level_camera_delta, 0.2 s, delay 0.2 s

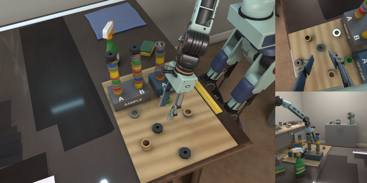R 57 709 557, -29 95 -11, -34 1 94, 60. Camera 834, -6 74 68, 100 8 0

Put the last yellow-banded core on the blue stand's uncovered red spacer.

R433523431498500505500
